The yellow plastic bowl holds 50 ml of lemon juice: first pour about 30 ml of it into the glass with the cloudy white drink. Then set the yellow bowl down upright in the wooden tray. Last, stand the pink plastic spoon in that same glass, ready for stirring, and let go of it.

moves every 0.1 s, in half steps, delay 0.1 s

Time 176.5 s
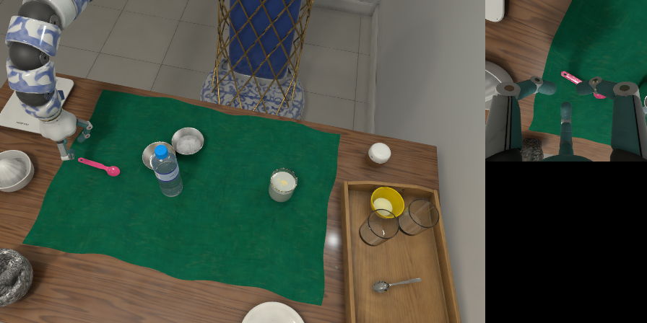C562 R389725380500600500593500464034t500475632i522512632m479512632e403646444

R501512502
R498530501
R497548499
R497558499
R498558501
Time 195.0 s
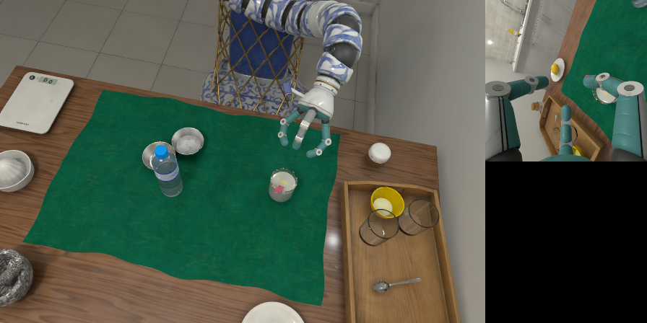C562 R539686358458547422523588541060t500462639i533519640m467519640e558686470

hold
hold
hold
hold
hold
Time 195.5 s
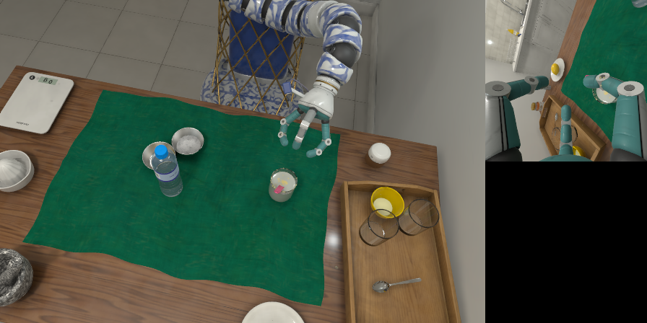C562 R539687358458547422523588541060t500462639i533519640m467519640e558686470

done
